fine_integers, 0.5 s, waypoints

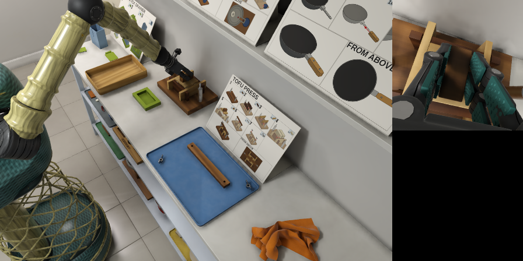R 921 -115 136, 64 -5 -77, -6 -100 2, 29. Base. Camera 69 -1203 1187, 44 52 -73, 76 -65 -1
92119,-11537,13584,29130,-735,10609,2936,0,0,0

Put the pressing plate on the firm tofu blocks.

92133,-11445,12911,29228,-900,10981,0,-1,0,-2
